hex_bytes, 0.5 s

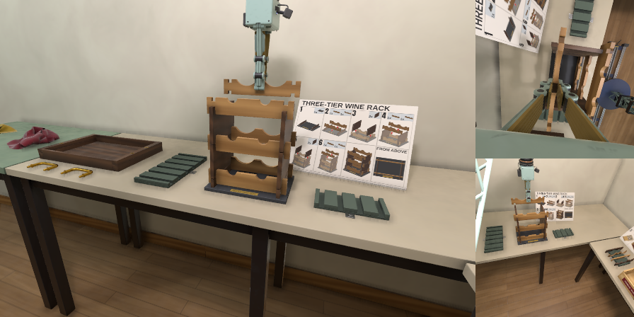R 76 39 869, 0 100 0, -33 0 -94, 11. Base. Camera 377, 0 33 94, 100 -1 0

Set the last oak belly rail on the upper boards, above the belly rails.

8027FD875800800800FFF800800800
